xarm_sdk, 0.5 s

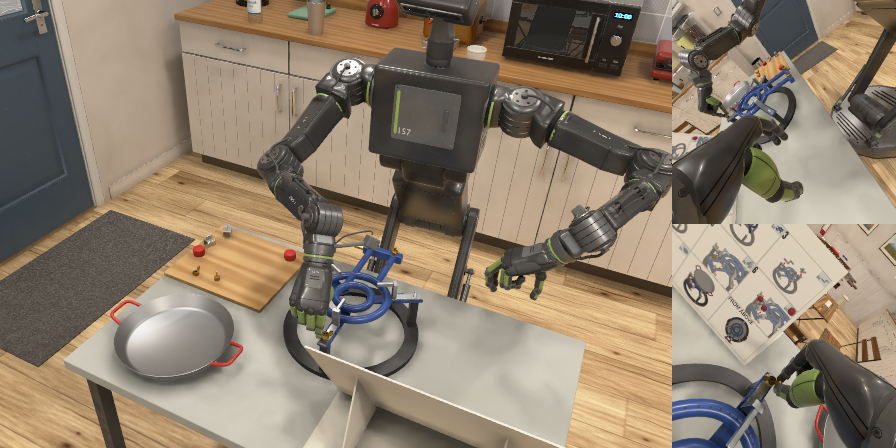R 634 -48 123, 0 1 -100, 98 20 0, 0, tips 15 39 124, 16 54 126, 7 45 63, -10 43 56, -22 42 51. L 396 299 165, -4 -1 -100, -1 100 -1, 66, tips 15 -6 124, 23 -87 125, 6 -87 125, -10 -40 66, -22 -39 60. Base. Camera 1446 280 967, -78 -29 -56, -37 93 3
right.set_servo_cartesian([634.0, -47.7, 123.4, 180.0, -0.3, 101.8])
right.set_gripper_position(0)
right.move_thumb(15.3, 39.3, 124.5)
right.move_index(16.3, 54.3, 126.1)
right.move_middle(6.6, 45.2, 63.0)
right.move_ring(-10.2, 43.1, 55.9)
right.move_little(-21.9, 42.1, 51.0)
left.set_servo_cartesian([395.7, 299.2, 165.2, -179.6, -2.6, -179.6])
left.set_gripper_position(587)
left.move_thumb(15.2, -6.1, 124.4)
left.move_index(23.5, -87.4, 125.4)
left.move_middle(6.4, -87.5, 125.0)
left.move_ring(-10.0, -40.0, 65.9)
left.move_little(-21.6, -39.3, 59.6)
base.move(0.0, 0.0, 0.0)

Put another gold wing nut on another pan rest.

right.set_servo_cartesian([634.0, -47.9, 123.0, 180.0, -0.3, 101.8])
right.set_gripper_position(77)
right.move_thumb(15.4, 30.2, 124.4)
right.move_index(15.3, 63.6, 125.8)
right.move_middle(6.6, 43.8, 70.5)
right.move_ring(-10.2, 41.7, 61.4)
right.move_little(-20.8, 39.7, 57.3)
left.set_gripper_position(588)
left.move_thumb(15.4, -6.2, 124.3)
left.move_index(23.8, -87.8, 125.6)
left.move_middle(6.3, -88.0, 125.1)
left.move_ring(-10.1, -39.9, 65.5)
left.move_little(-20.8, -39.5, 59.2)
base.move(0.0, -0.1, 0.0)
